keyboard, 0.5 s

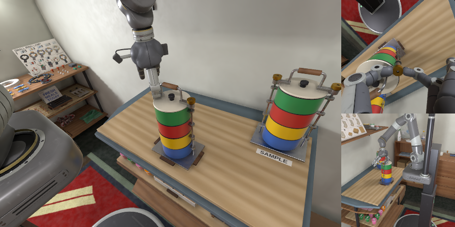R -90 291 506, 0 100 0, -24 0 97, 21, tips 0 -24 157, 30 121 160, 0 20 159, -30 121 160. Base. Camera 582, -7 62 78, 99 11 0

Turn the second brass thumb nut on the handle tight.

> d1 f1 e48 x16 thumb 0 1 0 index 0 -11 7 middle 0 -1 1 ring 0 -11 7
